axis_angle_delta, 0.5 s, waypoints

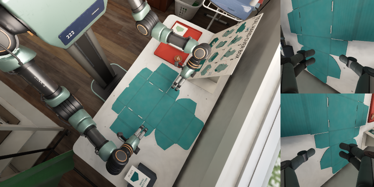R 548 -203 100, 0 54 -84, 1 84 54, 59, tips 0 -39 137, 12 37 138, -12 37 138. L 550 147 100, 0 -55 -84, 1 84 -55, 59, tips 0 38 137, 12 -38 138, -12 -38 138. Base. Camera 566 -174 853, -20 19 -96, 78 62 -4

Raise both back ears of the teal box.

right position: 0.0 0.0 -3.9; gripper: 5.9; thumb: 0.0 0.0 0.1; index: 0.0 0.0 0.0; middle: 0.0 0.0 0.0
left position: 0.1 0.0 -3.8; rotation: 0.62 0.45 0.64 0.5; gripper: 5.9; thumb: 0.0 0.1 0.0; index: 0.0 -0.1 -0.1; middle: 0.0 -0.1 -0.1
base: -0.1 -0.1 0.0
